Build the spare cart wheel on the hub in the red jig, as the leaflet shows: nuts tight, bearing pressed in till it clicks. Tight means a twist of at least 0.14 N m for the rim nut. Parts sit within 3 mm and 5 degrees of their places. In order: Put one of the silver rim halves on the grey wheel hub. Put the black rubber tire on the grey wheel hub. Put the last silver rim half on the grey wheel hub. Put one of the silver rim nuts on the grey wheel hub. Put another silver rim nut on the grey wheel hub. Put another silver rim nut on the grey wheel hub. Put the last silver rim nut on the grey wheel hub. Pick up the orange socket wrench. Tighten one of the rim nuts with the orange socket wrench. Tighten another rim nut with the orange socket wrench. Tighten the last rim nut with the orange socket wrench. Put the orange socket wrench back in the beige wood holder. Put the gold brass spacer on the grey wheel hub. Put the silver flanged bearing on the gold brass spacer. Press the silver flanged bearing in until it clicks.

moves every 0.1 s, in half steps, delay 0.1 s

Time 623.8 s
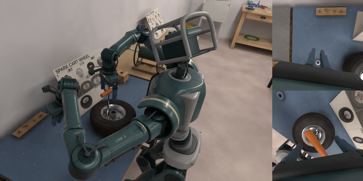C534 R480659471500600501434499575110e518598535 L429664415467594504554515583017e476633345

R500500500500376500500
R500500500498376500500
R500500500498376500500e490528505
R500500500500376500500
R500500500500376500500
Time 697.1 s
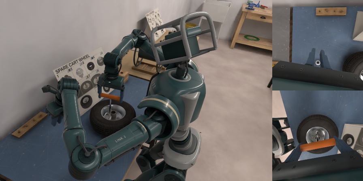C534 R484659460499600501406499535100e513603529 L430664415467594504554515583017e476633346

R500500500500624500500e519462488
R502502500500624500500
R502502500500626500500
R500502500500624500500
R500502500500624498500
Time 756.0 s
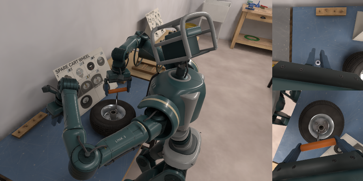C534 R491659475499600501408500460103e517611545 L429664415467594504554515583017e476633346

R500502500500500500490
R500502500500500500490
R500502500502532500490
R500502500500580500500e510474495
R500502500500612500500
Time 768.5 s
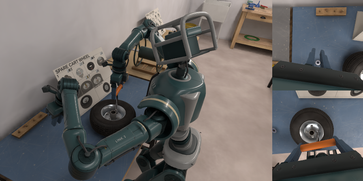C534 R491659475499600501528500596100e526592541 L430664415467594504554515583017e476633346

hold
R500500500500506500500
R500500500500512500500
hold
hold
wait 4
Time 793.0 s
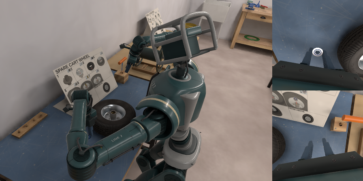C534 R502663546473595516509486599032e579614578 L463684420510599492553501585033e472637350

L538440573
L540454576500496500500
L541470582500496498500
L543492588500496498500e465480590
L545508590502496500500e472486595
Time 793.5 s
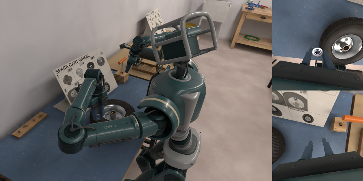C534 R502663546473595516509486599032e579614578 L473670439510599492550502587033e460632370

L545516590502496500500
L543520588502496500500
L538530575500496500500
L530536557
L518538534502498500500
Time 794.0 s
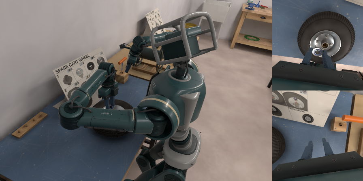C534 R502663546473595516509486599032e579614578 L485674462510599492547502588033e455631395

L510536519
L503528508
L500520504
hold
hold
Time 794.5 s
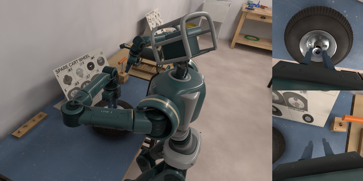C534 R502663546473595516509486599032e579614578 L487683467510599493546502589033e454635400

L500500498
hold
L500500500
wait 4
L500504500
L502506500
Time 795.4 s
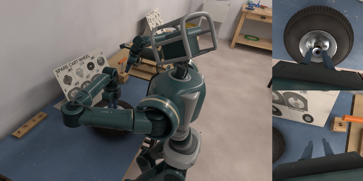C534 R502663546473595516509486599032e579614578 L487683467510599493546502589033e454635400

L502506500500500498500
L502506500
L500508500
L500508500
L500508500
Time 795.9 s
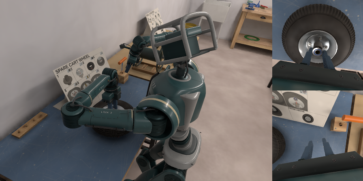C534 R502663546473595516509486599032e579614578 L488685467511599493546501589033e454636400

L500506500
hold
hold
hold
L500500500500500500510
L500500500500500500509
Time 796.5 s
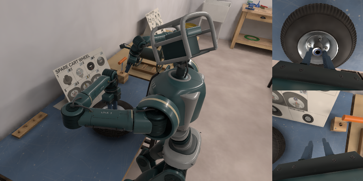C534 R502663546473595516509486599032e579614578 L488686467511599493546501589033e454637400

hold
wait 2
L500496500
L500494500500500502500
L500492500500500504500
L500492502503500508500
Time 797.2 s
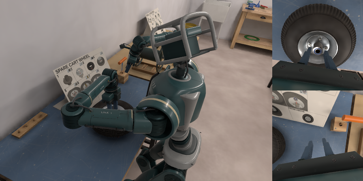C534 R502663546473595516509486599032e579614578 L487685467511599493546501589042e454637400

L500496502507500513500
L500498500510500515500
L502500500507500513500
L502500500505500508500
L500500500502500504500
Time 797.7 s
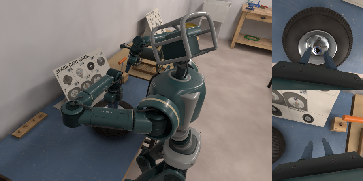C534 R502663546473595516509486599032e579614578 L488684467500600498546501589042e454635400

hold
L500500500
L500500500500500500476
hold
hold
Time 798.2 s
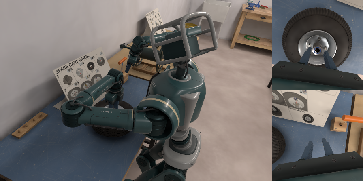C534 R502663546473595516509486599032e579614578 L488684467499600500546501589040e454634400

hold
hold
hold
L500502500
L500504500
L500508500
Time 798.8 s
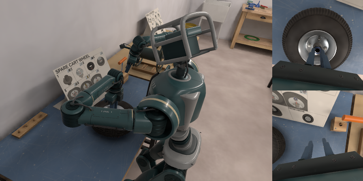C534 R502663546473595516509486599032e579614578 L488684467499600500546501589018e454634400

L500510500
L500510500
L500512500
L500516500
L500522500
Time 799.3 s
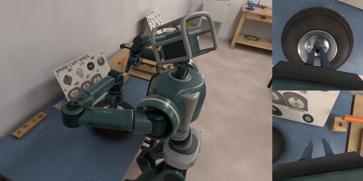C534 R502663546473595516509486599032e579614578 L488685467498600500546501589018e454635399

L500526500
hold
L500526500498500498500
hold
L500524500
L500518500
L500510500
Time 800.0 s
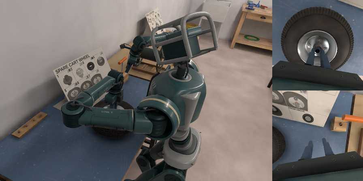C534 R502663546473595516509486599032e579614578 L488686467498600499546501589018e454635400

L500502500
L500494500
L500488500
L500486500
hold
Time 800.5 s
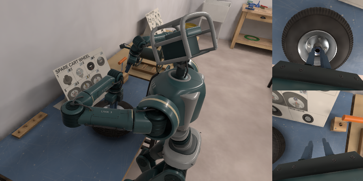C534 R502663546473595516509486599032e579614578 L488684467499600499546501589018e454635400

hold
hold
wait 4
L500492500
L498484498
L487474489500500502500
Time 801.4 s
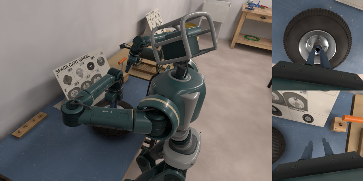C534 R502663546473595516509486599032e579614578 L488682467499600499546501589018e454634400

L471470475501502506500
L451468457501504508500
L436470442501504510509
L422474430501504514500
L416478422502506516518
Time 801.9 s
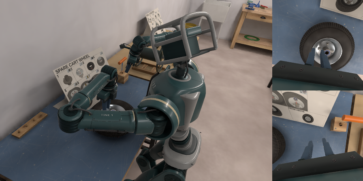C534 R502663546473595516509486599032e579614578 L476675457493600500548503588023e455630388

L411480419502506516500
L409480419501506514509e538498404
L409480419502504516500e543498411
L409478419500504516508e546496417
L409478419500506516500
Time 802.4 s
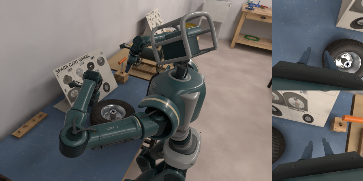C534 R502663546473595516509486599032e579614578 L453669436480598503551508586049e464630362

L411480421500506516509
L420482428499504514500
L433484438499504512509
L451488457501502508500
L469494473501502506500
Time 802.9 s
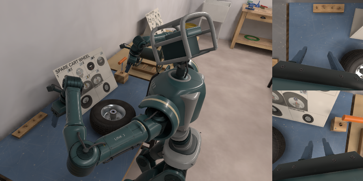C534 R502663546473595516509486599032e579614578 L433664418469595504554514583070e474631347

L485498488
hold
L500500500
hold
hold
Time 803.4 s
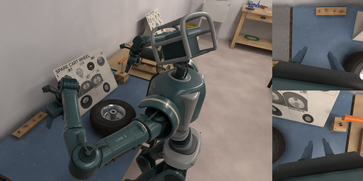C534 R502663546473595516509486599032e579614578 L430664415467594504554515583070e476631345

hold
hold
hold
hold
hold
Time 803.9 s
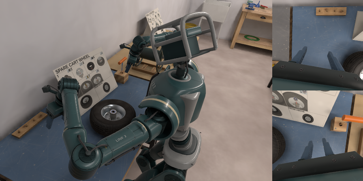C534 R502663546473595516509486599032e579614578 L430664415467594504554515583070e476631345

done
